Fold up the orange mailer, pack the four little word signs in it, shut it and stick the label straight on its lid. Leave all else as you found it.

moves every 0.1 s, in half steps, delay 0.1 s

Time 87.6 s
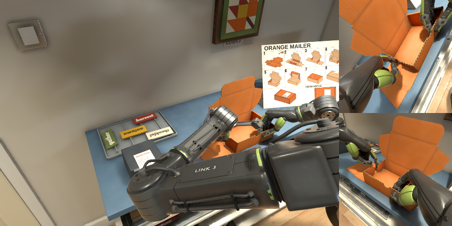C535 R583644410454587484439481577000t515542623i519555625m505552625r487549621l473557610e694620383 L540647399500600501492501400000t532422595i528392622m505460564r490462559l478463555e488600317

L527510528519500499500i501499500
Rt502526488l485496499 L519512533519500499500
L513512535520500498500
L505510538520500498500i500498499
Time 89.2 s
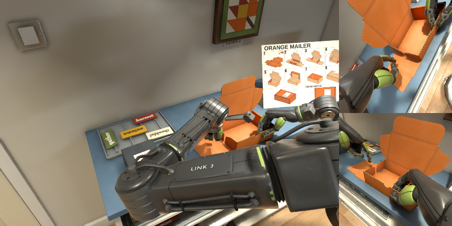C535 R583644410453587485439481577000t515542624i519555625m505552625r487549622l473555610e694620383 L531641392500599487492487401000t532422595i529390621m505460564r490462559l478463555e483592314

L498500501498500501500
hold
Lt500501501i499501501
Lt500512512i498501501m500501508r500501503
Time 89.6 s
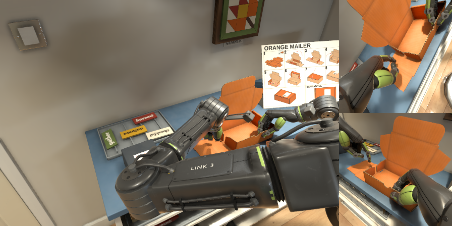C535 R583644410453587485439481577000t515542624i519555625m505552625r487549622l473555610e694621383 L531641392499599486492486401000t532422595i529390621m505460564r490462559l478463555e483592314

Lt495540529i495503502m500494534r500503521l502505508
Lt489567529i494503502m499469554r498481554l500498535
Lt486572515i494503502m499436548r495449559l496467552
Lt487551500m499442524r498436537l490436538
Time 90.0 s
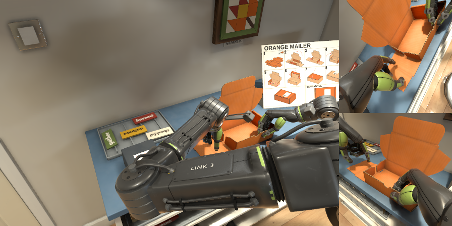C535 R583644410453587485439481577000t515542624i519555625m505552625r487549622l473555610e694621383 L531641392499599486492486401059t523485628i522392623m504430621r488445614l477460593e483592314

Lt492527496r500455509l494438510
Lm500488499l499470496
Lt499504499r500488498l501489495
Ll500493496
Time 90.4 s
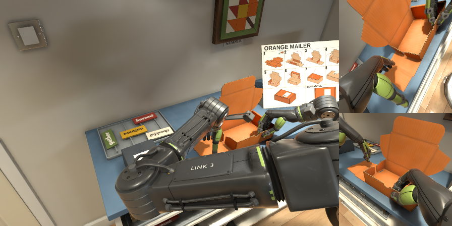C535 R583644410453587485439481577000t515542624i519555625m505552625r487549622l473555610e694621383 L531641392499599486492486401096t515511623i521394624m504395625r488400623l472402606e483592314

L492494503507494493500
L475486510519482479500
L460482513528474470500
L456482514530470469500
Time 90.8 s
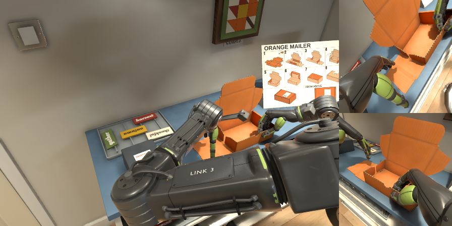C535 R583644410453587485439481577000t515542624i519555625m505552625r487549622l473555610e694621383 L527639394513599499502499400096t515512623i521394624m504394625r488393622l472398603e481591305

R500508497493500500500 L455482517531470468500
R500498500489500498500 L458482517530470466500
R498490504485500496500 L459482514530470466500
R496480505482500495500 L460482516531470468500
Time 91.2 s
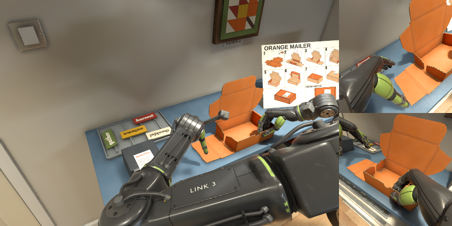C535 R583643411456587480439487578000t515542624i519555625m505552625r487549622l471556610e693620386 L518635399533591526526518405096t515512623i521394624m504394625r488393622l472398603e481589292

R496476508481500494500t501520492i501485494m500494498l490496499 L461498510533476467500
R495476511481500494500t501517493i501487495m500495498r500500499l494495499 L467524501535488466500
R494480509485500493500l495495499 L474552494530498474500
R497484507489500495500t500518492i500488495r501497499l493497499 L488574494523502481500l500498499
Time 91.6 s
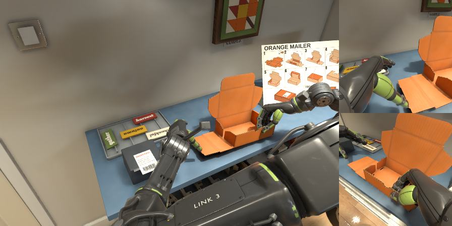C535 R581639412460586469439499579000t516541624i520555625m504552626r487549621l470554610e689618393 L511639401549572549541531414096t515512623i521394624m504394625r487393622l472398603e484593285

R500490503493500497500 L502564499515502490500
R501494502t499518492r501498499l494498500 L515534504
R502498499 L521506509
R503502498501500502500l495497500 L521496509500500500500
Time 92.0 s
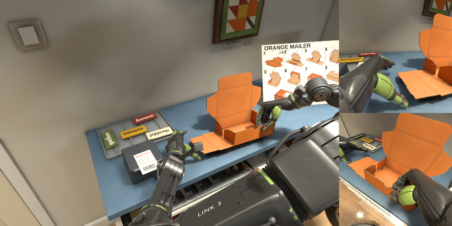C535 R581638412461586467439503579000t516541624i521555625m504552625r488547621l469554610e688617394 L513648402553566553542534416096t515512623i521394624m504394625r487393622l472396602e488600286

R504508495505500504500m500496498l497497499 L521490512500500497500
R506514491512500506500 L520484518501502494500
R506522488517500510500 L521476522500504490500
R508528487520500511500t498519492l498498500 L519472523502506482500
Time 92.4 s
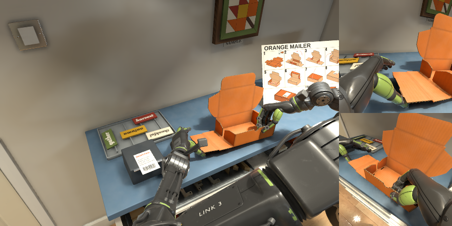C535 R582641411457586473439494579000t516541624i521555625m504552625r488547620l470552609e691619390 L517645405556564552542533415096t515512623i521394624m504394625r487393622l472396602e487601289

R508528487519500509500 L514472524501506480500
R505524489512500506500t498521491i499487495m500495497l503498500 L512476524497504482500t501500500
R505522494507500503500t498524489i499484493m500494496 L511482519496502491500
Rt499526487i499482492m501494496r500499499l499500500 L507490510498500497500
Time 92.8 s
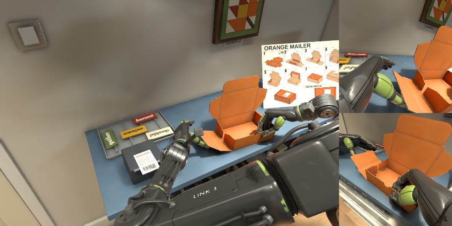C535 R582645410453586483439482577000t517542624i521556626m504551625r488547620l473551609e694621383 L520640410565557550543527414096t514512623i521394624m504394625r487393622l472396602e484596296

Rt499527486i498481491m501493496l496500500
Ri496482492m501494497 L500498500
Rt496529486i493486495l493500500
R502512496496500501500i494484493 Lt502499500
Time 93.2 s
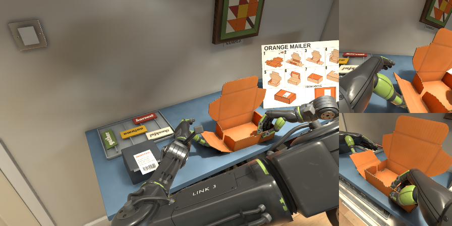C535 R582645410453587484439481577000t517542623i522556626m504551624r488546619l473551610e694621383 L521640410566557550543526414096t514512623i521394624m504394625r487393622l472396602e484596296

Rt497526487i498480491r500499499l493500500
hold
R504512499
Ri501478490l493500500 L503498500
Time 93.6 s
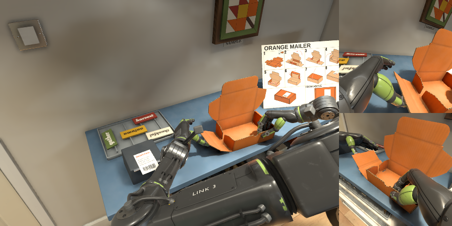C535 R582645410453587484439481577000t517543623i518556625m504552625r488547619l472552610e695621383 L521640410566557550543527414096t515512623i521394624m504394625r487393622l472396602e484596296

hold
hold
Ri499480491m500494497l491500500 L503498500
Lt501499500
